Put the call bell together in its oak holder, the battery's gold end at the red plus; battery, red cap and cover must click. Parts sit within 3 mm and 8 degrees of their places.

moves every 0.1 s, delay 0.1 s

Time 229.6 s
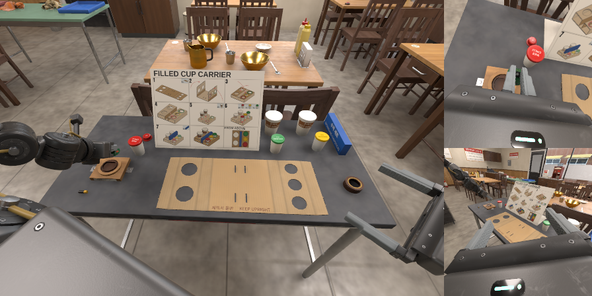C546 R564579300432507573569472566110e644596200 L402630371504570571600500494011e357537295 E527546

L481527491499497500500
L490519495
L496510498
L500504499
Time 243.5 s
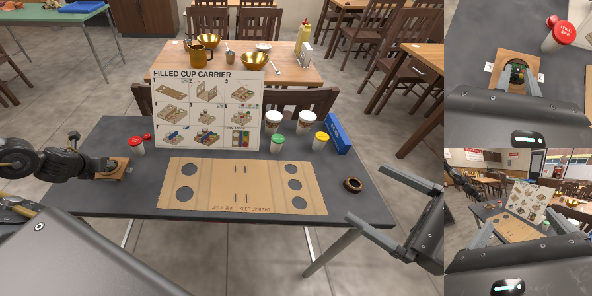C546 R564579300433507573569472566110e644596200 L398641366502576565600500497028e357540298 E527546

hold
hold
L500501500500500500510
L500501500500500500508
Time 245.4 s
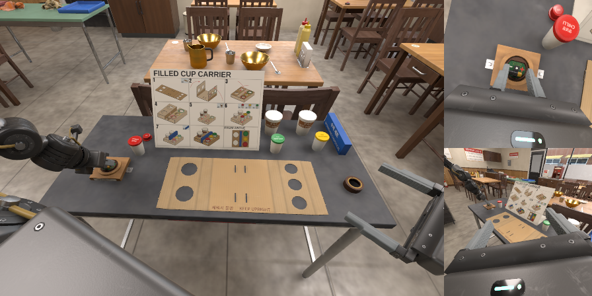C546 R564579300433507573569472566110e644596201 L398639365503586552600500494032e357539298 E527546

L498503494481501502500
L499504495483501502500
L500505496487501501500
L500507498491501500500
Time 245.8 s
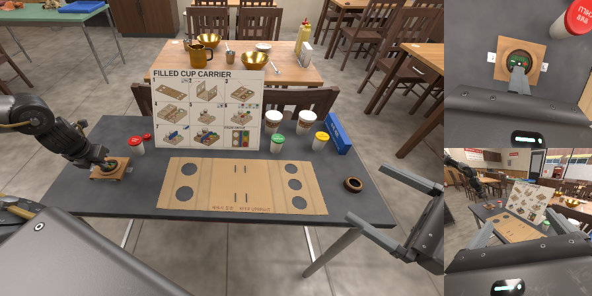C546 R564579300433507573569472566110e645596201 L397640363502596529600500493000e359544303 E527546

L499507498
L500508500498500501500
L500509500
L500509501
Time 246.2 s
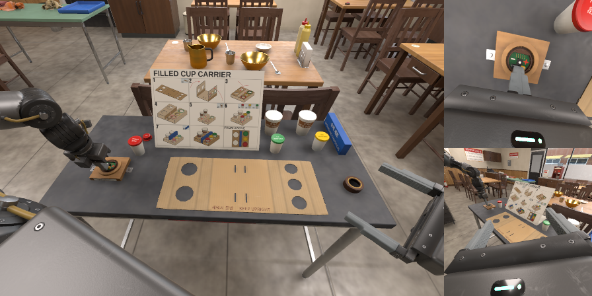C546 R564579300433507573569472566110e644596201 L397642362502598521600500492000e360547306 E527546

L500508500
hold
hold
hold
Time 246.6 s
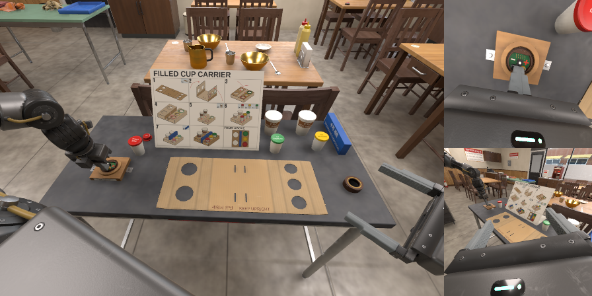C546 R564579300433507573569472566110e644596201 L397643363501598522600500492000e360548307 E527546

L500504500
L500500500
L500496500500501499500
L499493501501502499500
L498488503504504500500
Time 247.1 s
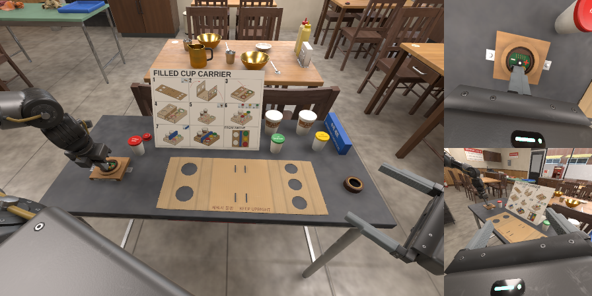C546 R564579299433507573569472566110e645596200 L397642362502598521600500492000e360547305 E527546

L498484506507506499500
L498482510511510498500
L497483513513512497500
L497483516515514496500
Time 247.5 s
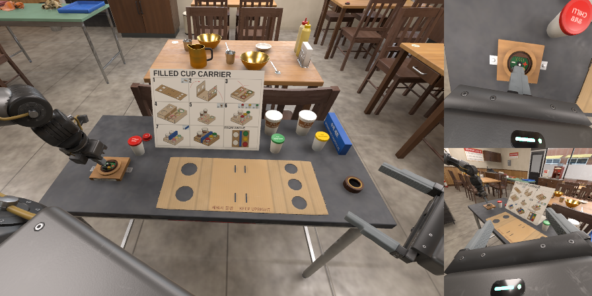C546 R564579300432507573569472566110e644596200 L396636365505595529599500483000e358542301 E527546

L498485518515514496500
L499486520515514495500
L500488522514515494540
L500489524514516494540
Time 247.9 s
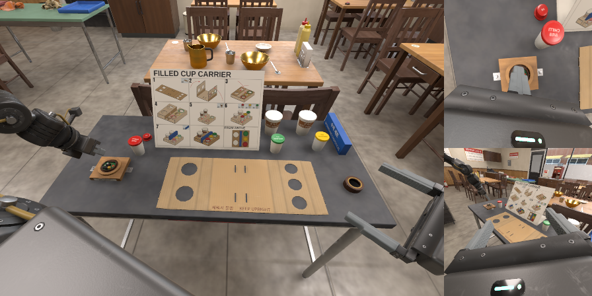C546 R564579300432507573569472566110e644596201 L395630373519586547593500463000e356535294 E527546

L501490524513516494540
L502491525511516493540
L504493527510517493530
L506495528509518493500
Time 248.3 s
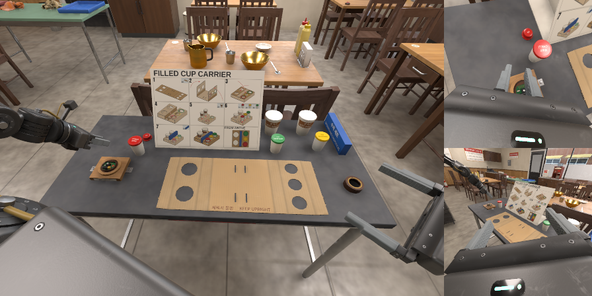C546 R564579300433507573569472566110e645596201 L396626381535577554584500445035e356537294 E527546

L507497529507518494500
L509500529505519495500
L511502529504519496500
L514505528503519497500
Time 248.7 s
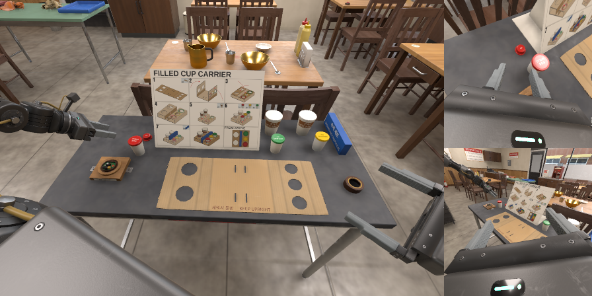C546 R564579300433507573569472566110e645596201 L399625393555567549567500426050e359545302 E527546

L514506525501517498500
L515507520500515500500
L513507516500513501500
L514507512499512502500
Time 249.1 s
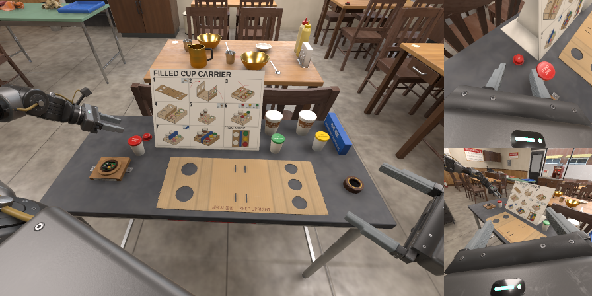C546 R564579300433507573569472566110e645596200 L404627402567565536547500412050e366559315 E527546

L515508510499512502500
L516509509499512502500e536500539
L515510508499511503500e536496534
L514509506499511504500e535495531
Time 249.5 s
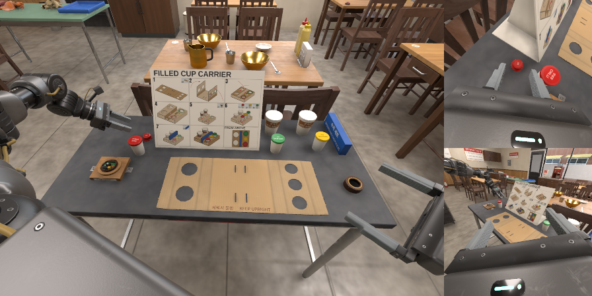C546 R564579300433507574569472566110e645596200 L410631407572566524532500405050e379564330 E527546

L514510505499511505500e533496526
L514510504499511505500e530497521
L513511503500510504500e525501516
L513512501500509504500e518502511
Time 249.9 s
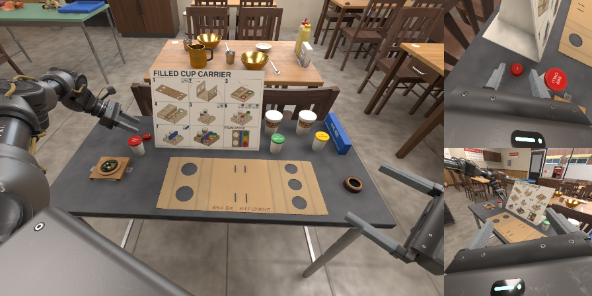C546 R564579300433507573569472566110e644596200 L415635409570570512517500401050e392563341 E527546

L513512501500507503500e513503507
L511512500e508505504
L508511500500502501500e506506503
L504509500e504506500
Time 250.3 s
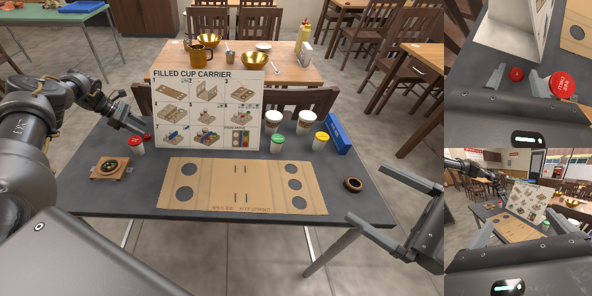C546 R564579300433507573569472566110e644596200 L420639410569573505507500400050e398564344 E527546

L502505500e503504501
L501502500e500501501
Le501501499
hold
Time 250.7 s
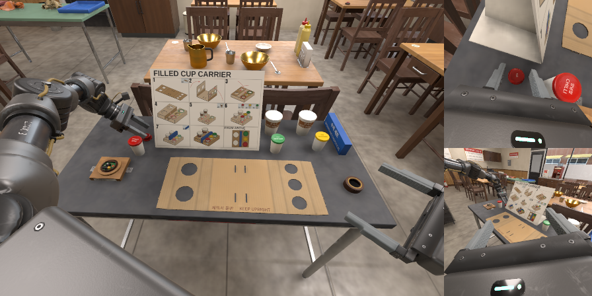C546 R564579300433507573569472566110e644596200 L422642410568573504506500400050e400566345 E527546

hold
hold
hold
L499500500
L498500500
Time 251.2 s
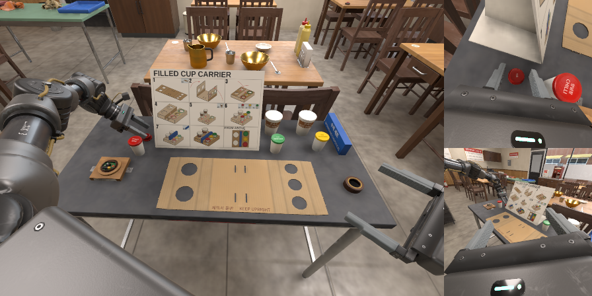C546 R564579300433507573569472566110e644596200 L421642410568573505506500400050e400566345 E527546

hold
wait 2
L500501499500500500492
L501503499
L501507498
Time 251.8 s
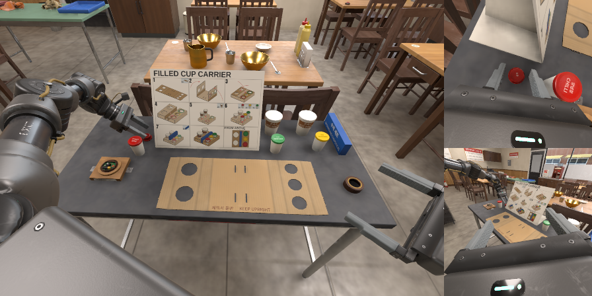C546 R564579300433507573569472566110e644596200 L421642410568573504506500400050e400566345 E527546

L501510499
L500511499
L500510500
L500506500
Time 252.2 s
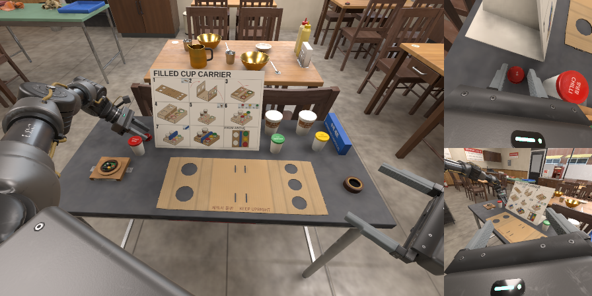C546 R564579300433507573569472566110e644596200 L421646409568573504506500400042e400568345 E527546

L500504500
hold
hold
hold
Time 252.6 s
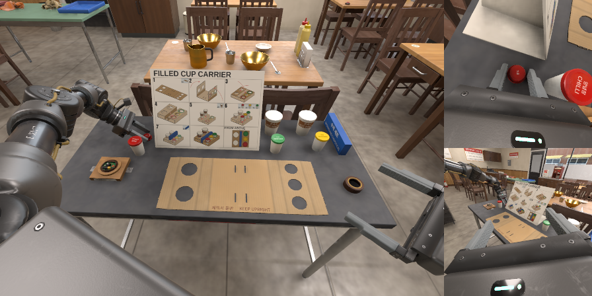C546 R564579300433507573569472566110e644596200 L421648409568573504506500400042e401570345 E527546

L500499500500500500460
L501499500500500500460
L501500500500500500460
hold
L499500499
hold
